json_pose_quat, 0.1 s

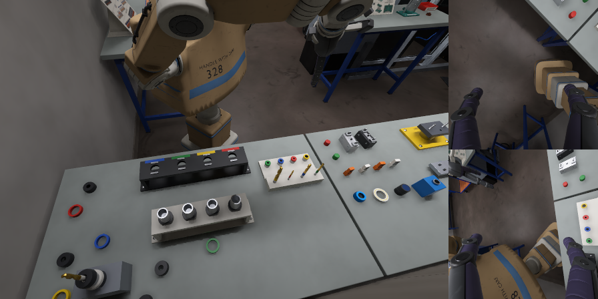R 395 23 446, -17 61 -77, 47 -64 -61, 126, tips 0 -74 146, 0 74 147. L 367 423 333, 0 0 -100, 0 -100 0, 126, tips 0 75 146, 0 -74 147. Base. Camera 511 -571 738, -34 48 -81, 80 60 2
{"right": {"position": [0.395, 0.023, 0.446], "rotation": [0.337, -0.905, -0.260, -0.002], "gripper": 0.126, "thumb": [0.000, -0.074, 0.146], "index": [0.000, 0.074, 0.147]}, "left": {"position": [0.367, 0.423, 0.333], "rotation": [0.002, 1.000, 0.000, -0.001], "gripper": 0.126, "thumb": [0.000, 0.075, 0.146], "index": [0.000, -0.074, 0.147]}, "base": [0.000, 0.000, 0.000]}

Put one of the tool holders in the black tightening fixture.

{"right": {"position": [0.448, -0.038, 0.398], "rotation": [0.321, -0.937, 0.130, 0.050]}, "left": {"position": [0.367, 0.422, 0.333]}}
